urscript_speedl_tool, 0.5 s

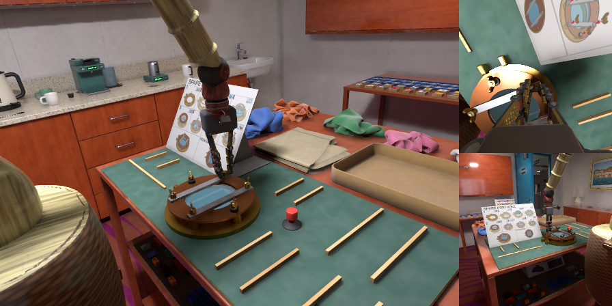R -48 401 815, 1 100 0, 95 -1 31, 20. Base. Camera 487, -3 40 92, 100 8 0

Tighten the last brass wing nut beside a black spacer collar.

speedl(in_tool([0.000, -0.001, 0.000, -0.01, 0.00, 0.00]), a=5)
rq_move(194)
set_base([0.000, 0.000, 0.000])
